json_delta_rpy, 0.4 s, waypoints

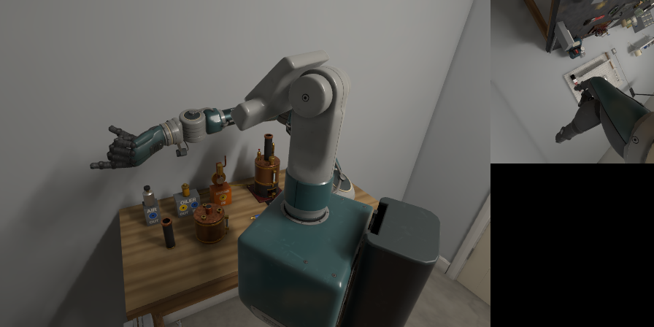R 548 52 414, 80 57 19, -47 79 -39, 72, tips 15 -12 123, 15 106 124, 6 44 75, -10 40 66, -21 39 60. Base. Camera -63 354 701, 48 -73 -49, -83 -56 0

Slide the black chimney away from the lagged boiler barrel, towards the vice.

{"arm": {"position": {"x": -78.5, "y": 42.7, "z": -73.7}, "rotation": {"roll": -36.0, "pitch": -21.3, "yaw": 38.2}, "thumb": {"thumb_x": -0.2, "thumb_y": 0.3, "thumb_z": 0.1}, "index": {"index_x": 0.2, "index_y": 0.1, "index_z": 0.5}, "middle": {"middle_x": 0.0, "middle_y": -0.3, "middle_z": 0.6}, "ring": {"ring_x": 0.0, "ring_y": 0.0, "ring_z": -0.1}, "little": {"little_x": -0.4, "little_y": -0.6, "little_z": 0.5}}, "base": {"forward": -0.2, "left": -0.2, "turn_left": 0.0}}
